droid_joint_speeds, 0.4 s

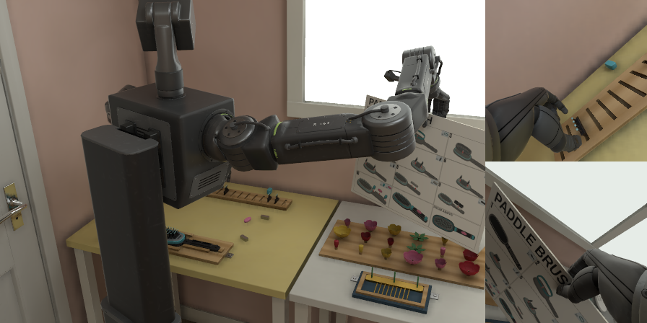R joints 121 71 -105 93 86 -69 23, 558 -402 1283, 0 0 -100, 100 0 0, 0, tips 12 30 105, 16 42 105, 4 41 103, -11 38 102, -23 41 92. L joints 25 34 -25 65 21 -47 33, 588 387 857, 1 0 -100, -94 -33 0, 27, tips 13 -12 104, 12 -67 105, 5 -36 62, -8 -34 56, -18 -33 50. Torso joints 870. Base. Camera -708 -958 1758, 66 64 -40, 68 -73 -4

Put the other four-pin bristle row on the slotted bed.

[0.00, 0.00, 0.00, 0.00, 0.00, 0.00, 0.00, 1.00, 0.000, 0.000, 0.000, 0.000, 0.000, 0.000, 0.000, 0.000, 0.000, 0.000, 0.000, 0.000, 0.000, 0.000, 0.000, 0.03, -0.05, -0.02, -0.14, -0.03, 0.07, -0.02, 0.66, 0.000, 0.000, 0.000, 0.000, 0.000, 0.000, 0.000, 0.000, 0.000, 0.000, 0.000, 0.000, 0.000, 0.000, 0.000, 0.000, 0.000, 0.000, 0.000]
